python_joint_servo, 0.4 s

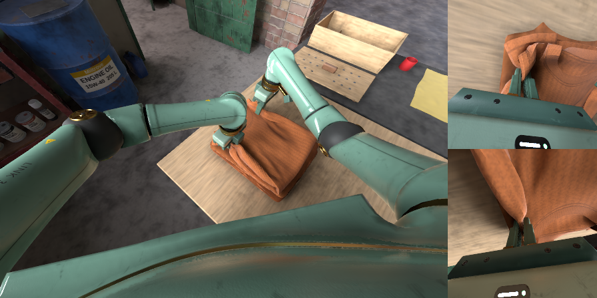R joints 48 19 -25 65 79 -120 -163, 560 -252 862, 1 13 -99, -62 78 10, 7. L joints 73 -5 -97 73 90 -92 -32, 430 -98 861, 12 -3 -99, 60 -79 10, 7. Torso joints 370. Base. Camera 118 -13 1389, 48 -10 -87, -20 -98 0
right.servo_j([0.831, 0.328, -0.433, 1.132, 1.374, -2.096, -2.850])
right.gripper.move(0.007)
left.servo_j([1.276, -0.095, -1.691, 1.278, 1.572, -1.603, -0.561])
left.gripper.move(0.007)
torso.move(0.370)
base.move(0.000, 0.000, 0.000)

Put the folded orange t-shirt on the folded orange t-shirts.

right.servo_j([0.851, 0.319, -0.454, 1.116, 1.355, -2.118, -2.828])
right.gripper.move(0.034)
left.servo_j([1.277, -0.096, -1.677, 1.251, 1.634, -1.627, -0.582])
left.gripper.move(0.034)
